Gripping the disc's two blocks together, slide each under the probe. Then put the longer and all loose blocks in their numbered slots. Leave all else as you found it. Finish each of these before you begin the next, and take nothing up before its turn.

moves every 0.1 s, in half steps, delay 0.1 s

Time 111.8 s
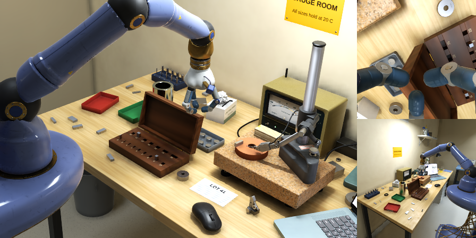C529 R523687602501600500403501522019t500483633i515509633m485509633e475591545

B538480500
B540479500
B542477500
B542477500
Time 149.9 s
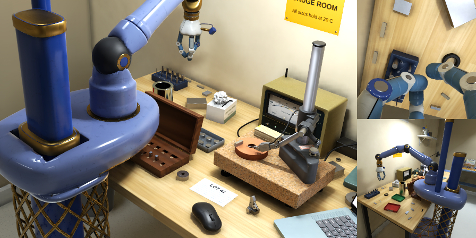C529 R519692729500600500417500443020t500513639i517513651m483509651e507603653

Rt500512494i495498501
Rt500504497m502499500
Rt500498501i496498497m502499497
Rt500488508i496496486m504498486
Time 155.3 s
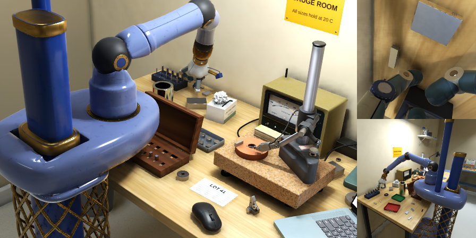C529 R526729736492592538417515446010t500500647i517509608m484510609e522623648

R483498463481500496500
R482498466483500497500
R485500474489498498500
R490500485
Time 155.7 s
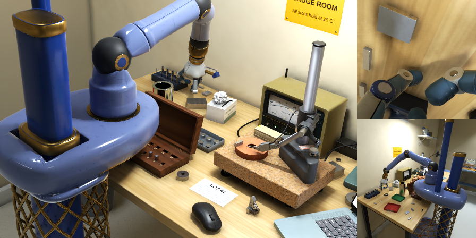C529 R523729728494596526417510445010t500500647i517509608m484510609e519617649

R493500490
R496498493
R498492497
R499484498
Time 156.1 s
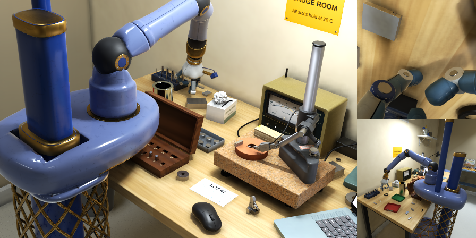C529 R521729725495597524418509444010t500500647i517509608m484510609e518615649

R500472500
R500462500
R497460499
R495464496
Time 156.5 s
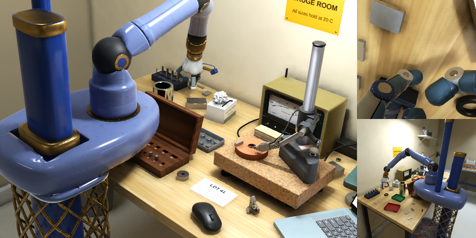C529 R521724725495597524418509444010t500500647i517509608m484510609e518611648

R498478497
hold
hold
R500500500
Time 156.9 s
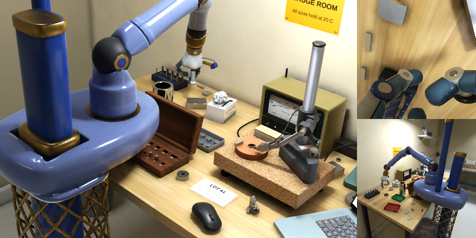C529 R521719725495597524418509444010t500500647i517509608m484510609e517608646

R500498500
hold
R501498502
hold
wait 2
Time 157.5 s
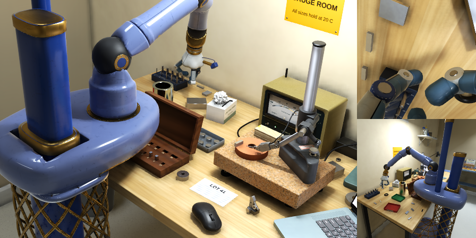C529 R521719725495597524418509444010t500500647i517509608m484510609e517608646

R502498525504494495500
R504498553507486488500
R501502581509482484500
R497504600511482483500
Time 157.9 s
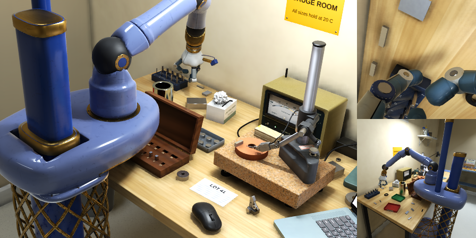C529 R521718732498596526422515439010t500500647i517509608m484510609e516610649

R489508603508488487500
R481512594
R476514576
R477514556
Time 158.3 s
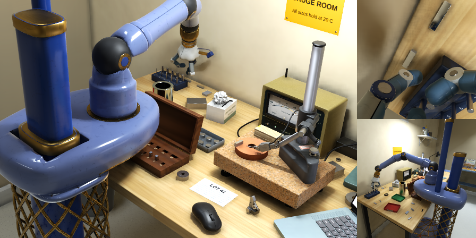C529 R519720754502595530428522434010t500500647i517509608m484510609e509623661

R477512542
R478512532
R486508519
hold
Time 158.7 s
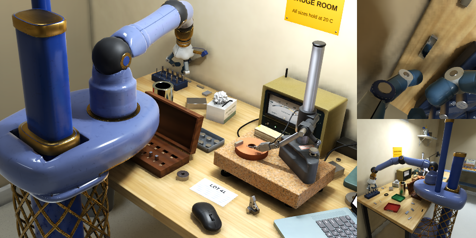C529 R514723762502595530428523434010t500500647i517509608m484510609e502632668

hold
hold
R502508506501498497500
R504514509
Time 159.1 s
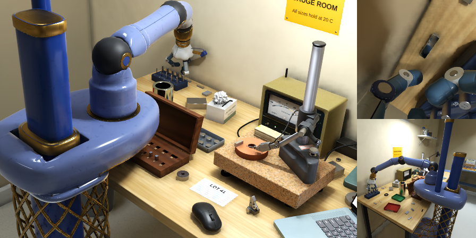C529 R514724762503595531428523434010t500500647i517509608m484510609e501633668

R503518508
R503516505
R502516503
R501516502
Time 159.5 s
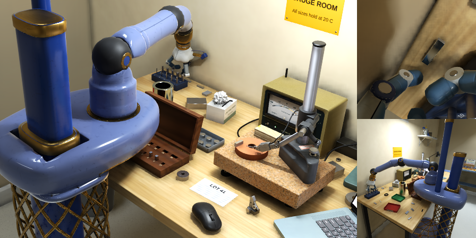C529 R515727764503595531429524434010t500500647i517509608m484510609e500638670

R501514502
R501514502t500499500
R502510499
hold
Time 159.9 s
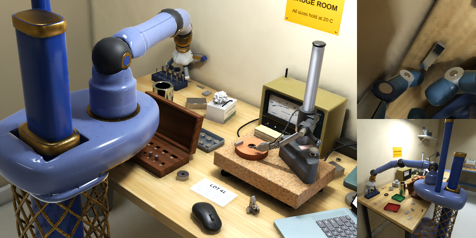C529 R515730764503595531429524434010t500501646i517509608m484510609e499640670

Ri500501500
Rt500498501
hold
R503500498499500498500t500497501
R507500496
R510500493499502498500
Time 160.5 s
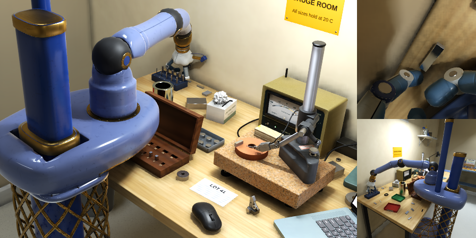C529 R515730764504595531430525434010t500501646i516509608m484510609e499640670

R514500488i500502501
R516500487
R516500487
R516500487i501501501
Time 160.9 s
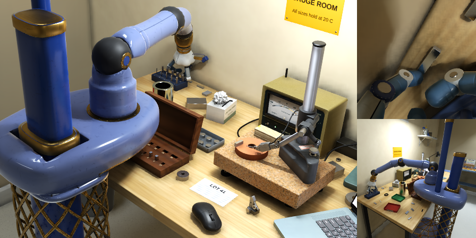C529 R517730762506595530429525434010t500500646i516510608m484510609e500638669

R516500487
R512500489
Ri501500501
Rt500497501
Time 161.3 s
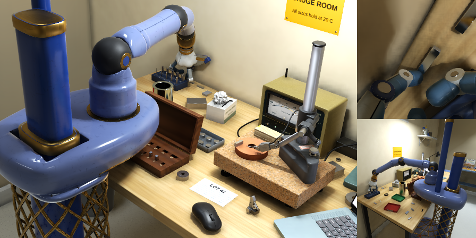C529 R519730760506595530429525434010t500500646i516510608m484510609e502636668

R503500501
R504500499501500502500
R512500497507500503500
R519502492515500504500
R521500488515500504500
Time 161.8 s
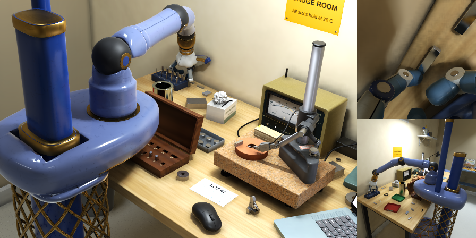C529 R519730759505594532429526434010t500500646i517510609m484510609e504635667

R522500486511500505500i500500499
R518500488507500503500t500498502
R514498488
R508494494
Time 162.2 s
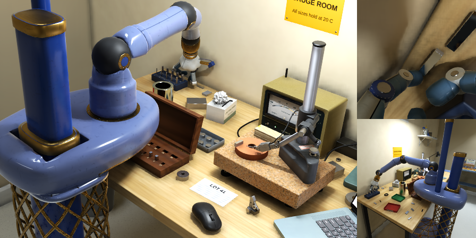C529 R522730757504591541429531437010t500500647i517510608m484510609e509632662

R502486499
R499474498
R498464494
R500460486
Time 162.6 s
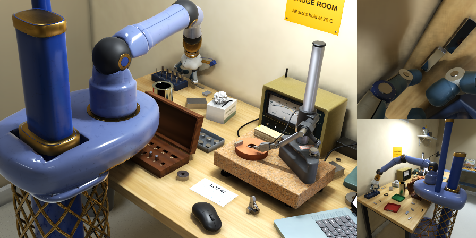C529 R523728756503591541429531437011t500499648i517510608m484510609e511629661

R502460484t500501499
R502474489
R499492496
hold
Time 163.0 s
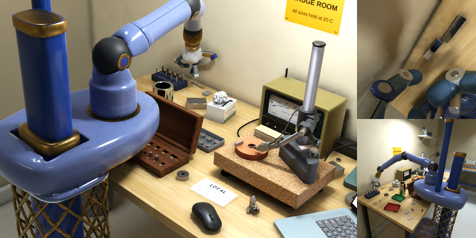C529 R524720753503591541429531437010t500499647i517510608m484510609e512622658

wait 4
R500500500
hold
hold
R499482488
R497466478499504503500
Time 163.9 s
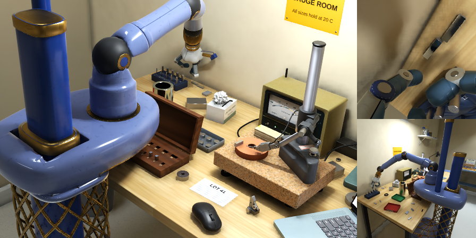C529 R523720753503591541429531437010t500500647i517510608m484510609e512622658

R493462464494518513500
R488472457489534527500
R486484454483546535500
R485494455479554540500
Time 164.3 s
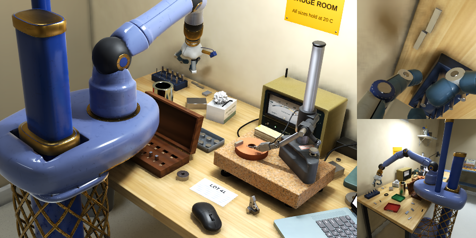C529 R522714746500593537418521446010t500500647i517510608m484510609e513613654

R486500461478550536500
R489500469480542528500
R490500478484532520500
R493500486490520514500
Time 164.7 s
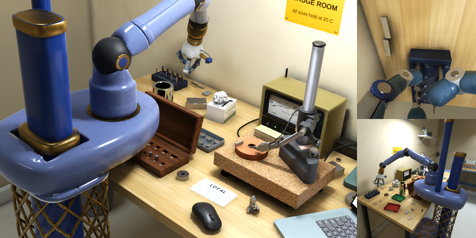C529 R519713737488596526403493479010t500500647i517510608m484510609e515612652

R497500492496510508500
hold
R500500500498500501500
hold
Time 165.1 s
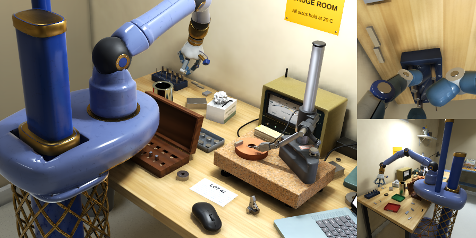C529 R518713735484596523402486489010t500500647i517510608m484510609e515613651

hold
Ri500500501
Rt500489504i503501512m497501511
Rt500464508i517510531m483510531
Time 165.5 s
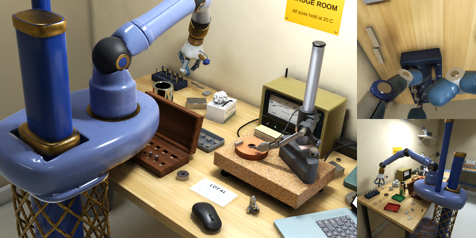C529 R518713735484596522402486489011t500499647i517510609m484510609e515613652

Rt500443505i539523537m460523537
Rt500439497i547527524m452527524
Rt500459494i533519508m467519508
Rt500479494
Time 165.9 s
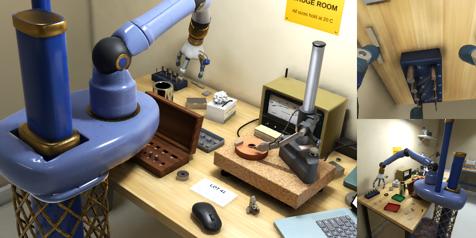C529 R518713735484596522402486489120t500435652i560535649m440534649e515613652

Rt500489495i507504498m493504498
Rt500493497
Rt500502499i499500499m501500499
Rt500510500i493496500m507496500
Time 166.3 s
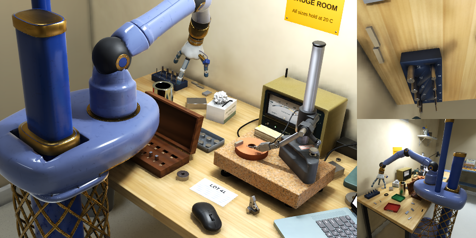C529 R518713735484596522402486489142t500419647i570540647m430540647e515613652

Rt500514500i490494500m510494500
Rt500510500i490494500m510494500
Rt500506500i491494500m509495500
Rt500504500i491495500m509495500
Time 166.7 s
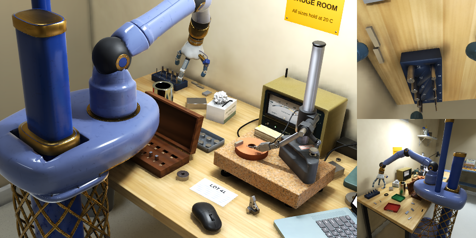C529 R518713735484596522402486489118t500434647i558534647m442534647e515613652

Rt500504500i496498500m503498500
Rt500506500i496498500m503498500
Rt500498500i497498500m503498500
Rt500499500i494497500m506497500
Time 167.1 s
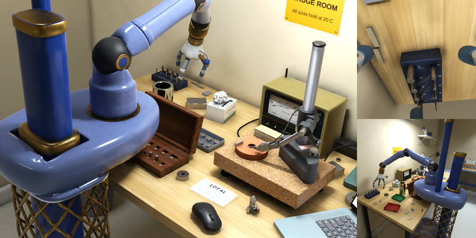C529 R518713735484596522402486489104t500440647i551530647m448530647e515613652

Rt500501500i499500500m501499500
Ri498499500m502499500
Rt500505500i496497500m504498500
Rt500505500i496497500
Rt500509500i493495500m508496500
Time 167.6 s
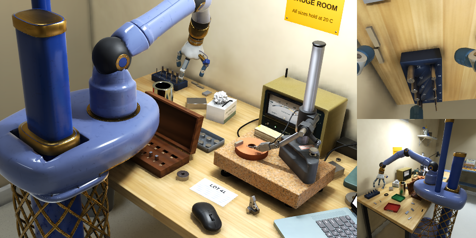C529 R518713735484596522402486489097t500440647i547527647m452528647e515613652

Rt500511500i490494496m510494497
Rt500509500i490494494m510494495
Rt500508499i491495492m510494490
Rt500509493m505497494
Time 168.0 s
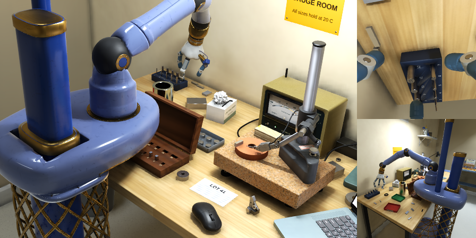C529 R518713735484596522402486489072t500452647i536521643m463521644e515613652

Rt500511489i496498494m504498494
Rt500508496i497499499m502498499
Rt500500502i496498497m505497497
Rt500499500i500500498m501500498
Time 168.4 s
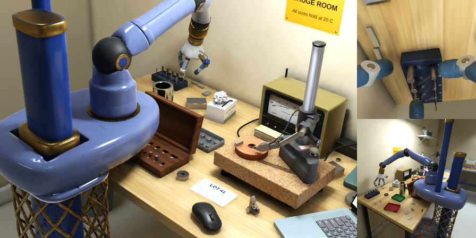C529 R518713735484596522402486489054t500464638i530517636m470517636e515613652

Rt500502495i501501500m499501500
Rt500502497i498499499m501499499
Rt500500499i501500500m499500500
Rt500500499i500500499m500500499
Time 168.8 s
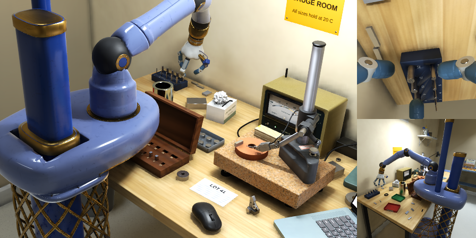C529 R518713735484596522402486489051t500465637i528516635m472516635e515613652

Rt500501497i501501500m499501500
Rt500501498
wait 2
R507500510507506503500t500506498i496497498m504497498
R513500523514510507500t500511498i491494498m509494498
R514500529517512508500t500511498i491494498m509494498
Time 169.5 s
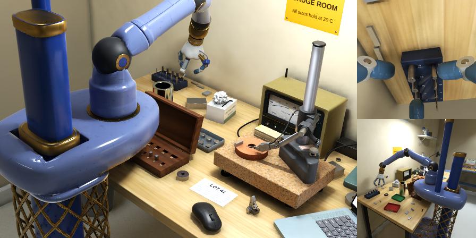C529 R518713736483596524402485490049t500467635i528517635m472516634e515613651

R515498531517512508500i494497499m509495499
R514498529518512509500t500505500i495497500m505498500
R516500528518512509500t500505500i495498500m504498500
R513500527517512511500t500501499i498499499m502499499
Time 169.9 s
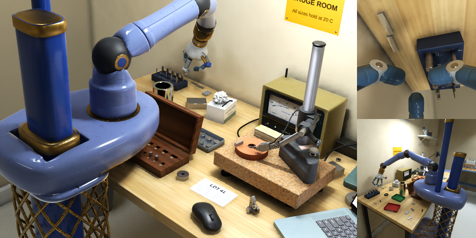C529 R521713743480590538402480497027t500478633i519511633m482510633e519618649

R511500524514510510500t500501498i497499498m503498498
R507500514t500499500i499499500m501500500
R503500505506502501500t500501500i497498499m502499499
hold
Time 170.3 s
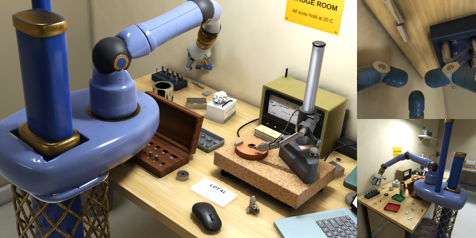C529 R524713748477585547404474501021t500481632i516509632m485509632e522623648

R501500497500500500500t500500501i500500501m500500501
Rt500502500i499499500m502499500
Rt500501500i501501501m499500501
R499496498t500501500
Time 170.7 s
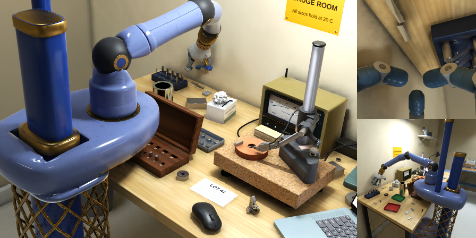C529 R524713748477585548404474501019t500481632i514508632m486508632e522623648

R496486493
R493476483
R481478457
R476490446
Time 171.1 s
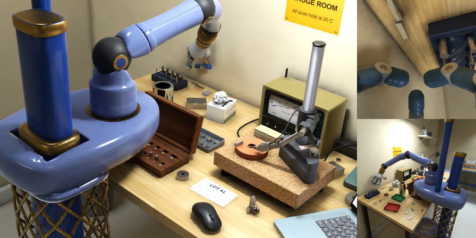C529 R523710747477585548403474501019t500482632i515509632m485508632e523619646

R500500500500498500500
R529510565
R532536577
R522556551
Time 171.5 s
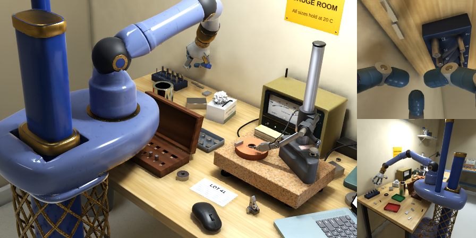C529 R523710747477585548403474500019t500482632i515509632m485508632e523620646

R515554526
R517550518t500496501
R516534513t500494502
Rt500493502
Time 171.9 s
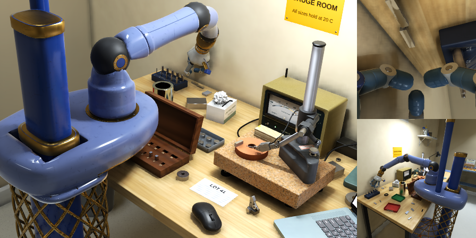C529 R524720752480585549403475503015t500488631i515509632m485508632e520629652

Rt500492502
Rt500491502
R518512512t500490503
R523526516498488508500t500489503
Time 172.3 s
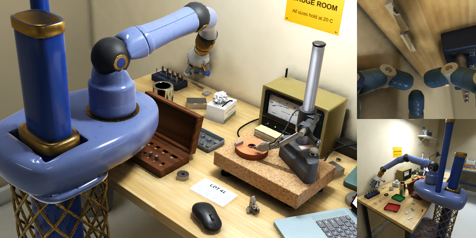C529 R524721752482585549403476505016t500487631i515509632m485508632e520629652

R527542518497486509500t500488503
R530550523497484509500t500488503
R504508507498498501500i499499500m501500500
R506506506499498503500
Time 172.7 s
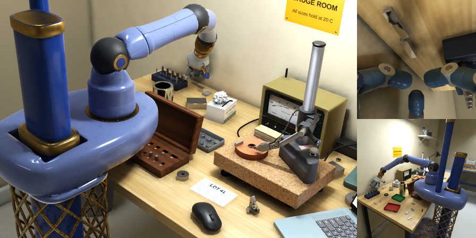C529 R524723753483585550403476507017t500486632i515509632m485508632e520631653

hold
hold
Rt500497501
Ri501501500m499500500
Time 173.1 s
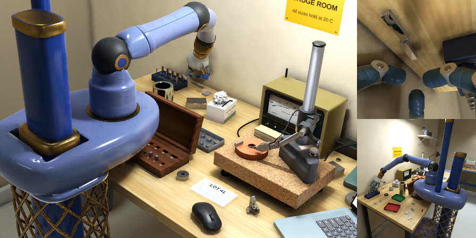C529 R524724752484585550403477510020t500479634i514508632m486508632e519629653

R507500503t500498500
R503496498
R501486490t500499499i501500500
R502474484
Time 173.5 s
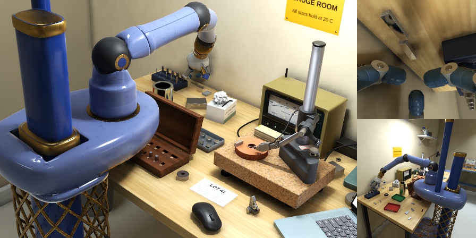C529 R524724752483585550403476509021t500479634i515509632m485508632e520629652

R498480487t500501499
R498490494t500504499
hold
R500500500t500503500
